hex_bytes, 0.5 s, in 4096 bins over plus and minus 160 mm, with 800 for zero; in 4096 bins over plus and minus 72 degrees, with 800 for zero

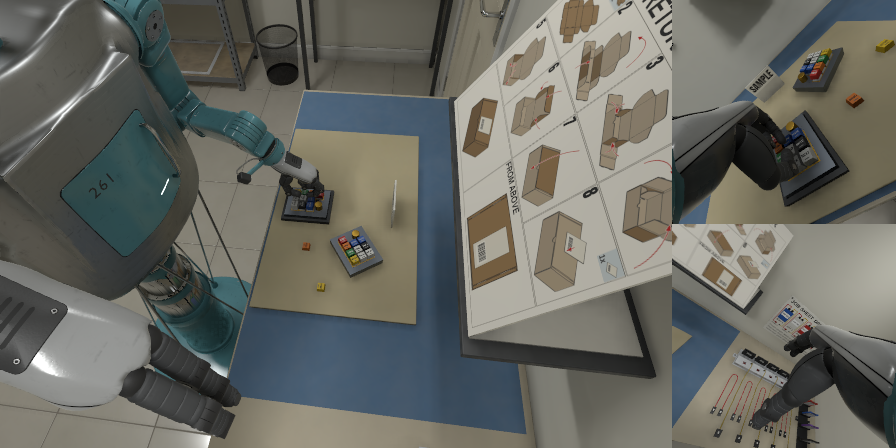R -142 289 69, 0 100 0, 95 0 -32, 96, tips 15 -12 123, 21 106 124, 4 106 125. L -104 773 608, 0 100 0, -100 0 6, 3, tips 18 -34 106, 18 -61 108, 6 -44 74. Base. Camera 818, -3 83 56, 100 3 0

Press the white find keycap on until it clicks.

8008008008008008000008008008008008008008008008007FF7FD829800800800FFF8027EB7EF80B83E7F17FD8047FB800800800
